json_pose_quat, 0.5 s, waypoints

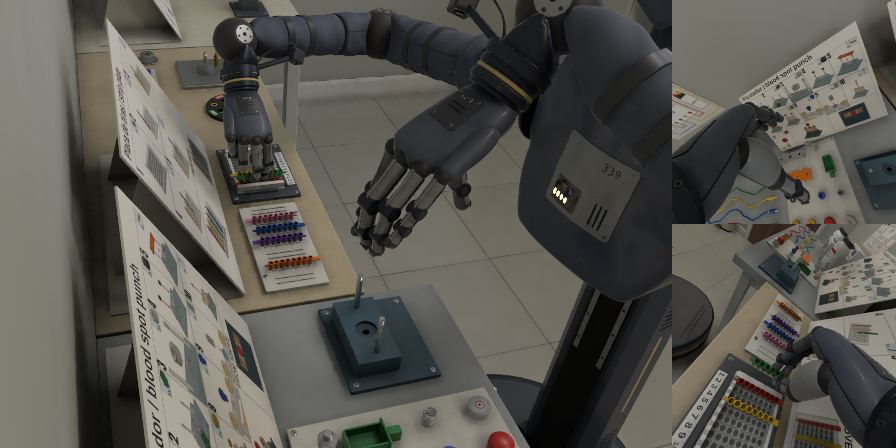R 430 -414 58, 1 6 -100, 21 98 7, 4, tips 15 36 125, 24 55 125, 6 55 126, -10 43 56, -22 41 51. L 494 82 335, 0 0 -100, -100 0 0, 96, tips 15 12 123, 21 -106 124, 4 -106 125, -13 -107 122, -28 -104 102. Camera 858 502 742, -43 -66 -61, -87 49 8
{"right": {"position": [0.430, -0.414, 0.058], "rotation": [0.003, 0.106, 0.994, 0.032], "gripper": 0.004, "thumb": [0.015, 0.036, 0.125], "index": [0.024, 0.055, 0.125], "middle": [0.006, 0.055, 0.126], "ring": [-0.010, 0.043, 0.056], "little": [-0.022, 0.041, 0.051]}, "left": {"position": [0.494, 0.082, 0.335], "rotation": [0.001, 0.707, -0.707, 0.000], "gripper": 0.096, "thumb": [0.015, 0.012, 0.123], "index": [0.021, -0.106, 0.124], "middle": [0.004, -0.106, 0.125], "ring": [-0.013, -0.107, 0.122], "little": [-0.028, -0.104, 0.102]}}

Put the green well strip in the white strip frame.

{"right": {"position": [0.414, -0.489, 0.050], "rotation": [0.002, 0.105, 0.994, 0.030], "gripper": 0.000, "thumb": [0.016, 0.050, 0.120], "index": [0.023, 0.049, 0.123], "middle": [0.005, 0.049, 0.122], "ring": [-0.010, 0.044, 0.055], "little": [-0.021, 0.041, 0.051]}}
